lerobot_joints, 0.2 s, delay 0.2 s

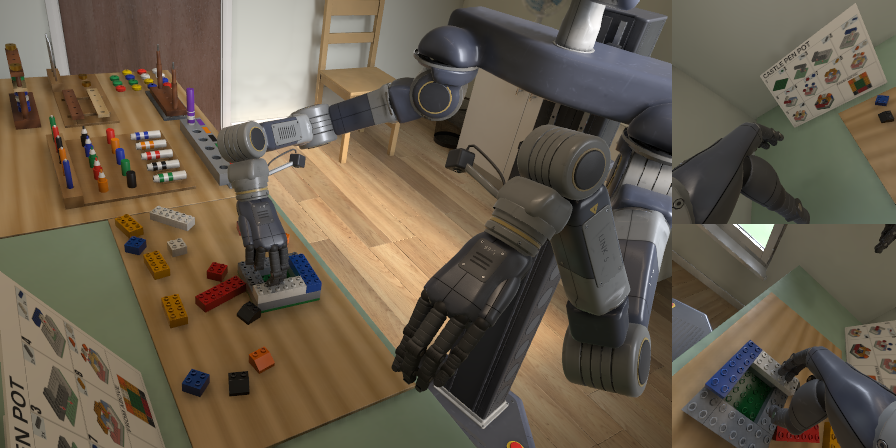R joints 60 60 -75 87 87 -84 -57, 468 -234 75, -2 -7 -100, 21 98 -8, 45, tips 15 20 124, 24 81 127, 7 79 128, -10 40 66, -22 39 59. L joints 20 66 -28 96 27 -115 22, 549 187 286, 0 0 -100, -100 0 0, 96, tips 15 12 123, 21 -106 124, 4 -106 125, -13 -107 122, -28 -104 102. Torso joints 513. Base. Camera 962 393 718, -61 -57 -55, -74 66 12
{"right_j1.pos": 60.3, "right_j2.pos": 60.4, "right_j3.pos": -74.6, "right_j4.pos": 87.0, "right_j5.pos": 86.6, "right_j6.pos": -84.4, "right_j7.pos": -57.0, "right_grip.pos": 47, "right_thumb_x.pos": 15.0, "right_thumb_y.pos": 19.9, "right_thumb_z.pos": 124.0, "right_index_x.pos": 24.3, "right_index_y.pos": 80.7, "right_index_z.pos": 127.3, "right_middle_x.pos": 6.5, "right_middle_y.pos": 79.2, "right_middle_z.pos": 127.7, "right_ring_x.pos": -10.0, "right_ring_y.pos": 39.9, "right_ring_z.pos": 66.1, "right_little_x.pos": -21.7, "right_little_y.pos": 38.7, "right_little_z.pos": 59.4, "left_j1.pos": 20.0, "left_j2.pos": 66.0, "left_j3.pos": -27.6, "left_j4.pos": 95.6, "left_j5.pos": 27.2, "left_j6.pos": -115.4, "left_j7.pos": 22.1, "left_grip.pos": 100, "left_thumb_x.pos": 15.0, "left_thumb_y.pos": 12.0, "left_thumb_z.pos": 123.1, "left_index_x.pos": 21.1, "left_index_y.pos": -105.7, "left_index_z.pos": 124.2, "left_middle_x.pos": 4.0, "left_middle_y.pos": -106.2, "left_middle_z.pos": 125.3, "left_ring_x.pos": -12.6, "left_ring_y.pos": -106.9, "left_ring_z.pos": 121.5, "left_little_x.pos": -28.2, "left_little_y.pos": -104.4, "left_little_z.pos": 102.2, "t1.pos": 512.6, "forward.pos": 0.0, "left.pos": 0.0, "turn_left.pos": 0.0}

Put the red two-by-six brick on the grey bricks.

{"right_j1.pos": 46.6, "right_j2.pos": 67.6, "right_j3.pos": -69.4, "right_j4.pos": 57.8, "right_j5.pos": 96.1, "right_j6.pos": -91.4, "right_j7.pos": -84.7, "right_grip.pos": 48, "right_thumb_x.pos": 15.0, "right_thumb_y.pos": 16.7, "right_thumb_z.pos": 123.9, "right_index_x.pos": 23.3, "right_index_y.pos": 77.3, "right_index_z.pos": 125.6, "right_middle_x.pos": 6.5, "right_middle_y.pos": 76.9, "right_middle_z.pos": 125.4, "right_ring_x.pos": -10.0, "right_ring_y.pos": 39.9, "right_ring_z.pos": 65.5, "right_little_x.pos": -21.4, "right_little_y.pos": 38.7, "right_little_z.pos": 59.4, "left_j1.pos": 20.0, "left_j2.pos": 65.9, "left_j3.pos": -27.5, "left_j4.pos": 96.1, "left_j5.pos": 27.3, "left_j6.pos": -115.7, "left_j7.pos": 22.2, "left_grip.pos": 100, "left_thumb_x.pos": 15.0, "left_thumb_y.pos": 12.0, "left_thumb_z.pos": 123.1, "left_index_x.pos": 21.1, "left_index_y.pos": -105.7, "left_index_z.pos": 124.2, "left_middle_x.pos": 4.0, "left_middle_y.pos": -106.2, "left_middle_z.pos": 125.3, "left_ring_x.pos": -12.6, "left_ring_y.pos": -106.9, "left_ring_z.pos": 121.5, "left_little_x.pos": -28.2, "left_little_y.pos": -104.4, "left_little_z.pos": 102.2, "t1.pos": 513.4, "forward.pos": 0.0, "left.pos": 0.0, "turn_left.pos": 0.0}
